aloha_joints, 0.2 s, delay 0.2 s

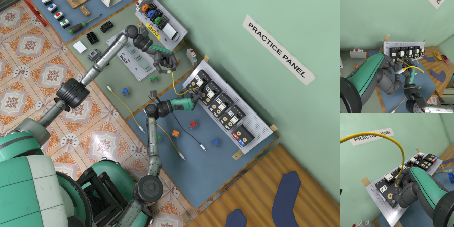R joints 76 -7 -86 46 -27 -76 168, 747 45 138, 95 23 -21, 29 -89 36, 0, tips 19 35 106, 20 55 108, 6 45 62, -10 43 56, -22 42 51. L joints 80 20 -21 40 83 -86 16, 673 145 214, -37 -80 -47, -93 29 23, 0, tips 17 -35 106, 19 -55 108, 7 -45 63, -10 -43 56, -22 -42 51. Torso joints 216. Base. Camera 382 -212 1125, 19 23 -95, 76 -64 0
[1.395, 0.345, -0.368, 0.690, 1.456, -1.509, 0.283, 0.00, 0.017, -0.035, 0.106, 0.019, -0.055, 0.108, 0.007, -0.045, 0.063, -0.010, -0.043, 0.056, -0.022, -0.042, 0.051, 1.331, -0.124, -1.508, 0.797, -0.467, -1.318, 2.933, 0.00, 0.019, 0.035, 0.106, 0.020, 0.055, 0.108, 0.006, 0.045, 0.062, -0.010, 0.043, 0.056, -0.022, 0.042, 0.051, 0.216, 0.000, 0.000, 0.000]

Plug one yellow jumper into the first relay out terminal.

[1.398, 0.344, -0.369, 0.682, 1.455, -1.508, 0.279, 0.00, 0.018, -0.040, 0.103, 0.020, -0.050, 0.106, 0.007, -0.045, 0.063, -0.010, -0.044, 0.056, -0.021, -0.041, 0.052, 1.330, -0.127, -1.508, 0.788, -0.467, -1.313, 2.936, 0.00, 0.018, 0.039, 0.104, 0.020, 0.049, 0.105, 0.006, 0.045, 0.062, -0.010, 0.044, 0.055, -0.021, 0.042, 0.051, 0.217, 0.000, 0.000, -0.001]
